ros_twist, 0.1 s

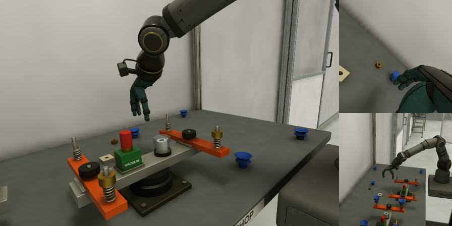R 516 240 121, -2 -1 -100, 98 -18 -1, 68, tips 13 -1 104, 18 80 106, 3 80 105. Base. Camera 58 506 247, 76 -61 -23, -63 -77 -6

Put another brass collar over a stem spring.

twist: {linear: {x: 0.218, y: 0.038, z: -0.076}, angular: {x: -0.01, y: 0.00, z: 0.63}}
gripper: {position: 0.068}
thumb: {thumb_x: 0.000, thumb_y: 0.000, thumb_z: 0.000}
index: {index_x: 0.000, index_y: 0.000, index_z: 0.000}
middle: {middle_x: 0.000, middle_y: 0.000, middle_z: 0.000}
cmd_vel: {linear: {x: 0.000, y: 0.000}, angular: {z: 0.00}}
